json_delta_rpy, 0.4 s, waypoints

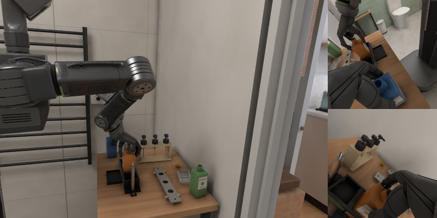R 421 3 106, 1 -2 -100, 99 -15 1, 53, tips 13 5 105, 20 71 106, 5 70 106, -8 35 48, -19 35 43. L 396 221 91, -22 19 -96, 3 98 19, 45, tips 13 -9 104, 20 -66 105, 6 -67 105, -9 -36 47, -18 -36 43. Base. Camera 156 -821 517, 45 86 -23, 89 -45 4

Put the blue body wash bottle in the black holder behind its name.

{"right": {"position": {"x": -0.3, "y": 0.8, "z": 10.2}, "grip": 0.76, "thumb": {"thumb_x": 0.0, "thumb_y": -2.0, "thumb_z": 0.0}, "index": {"index_x": 0.0, "index_y": 5.4, "index_z": 0.0}, "middle": {"middle_x": 0.0, "middle_y": 5.4, "middle_z": 0.0}, "ring": {"ring_x": 0.0, "ring_y": -1.0, "ring_z": 5.0}, "little": {"little_x": 0.2, "little_y": -2.7, "little_z": 5.8}}, "left": {"position": {"x": 0.4, "y": 0.2, "z": 2.1}, "rotation": {"roll": 0.1, "pitch": 0.0, "yaw": 0.0}, "grip": 0.38, "thumb": {"thumb_x": 1.3, "thumb_y": -21.7, "thumb_z": -3.8}, "index": {"index_x": -1.1, "index_y": 12.1, "index_z": -1.9}, "middle": {"middle_x": -1.2, "middle_y": 9.9, "middle_z": -3.1}, "ring": {"ring_x": -0.2, "ring_y": -0.2, "ring_z": -0.4}, "little": {"little_x": 0.3, "little_y": 0.0, "little_z": 0.1}}, "base": {"forward": -0.2, "left": 0.1, "turn_left": 0.0}}
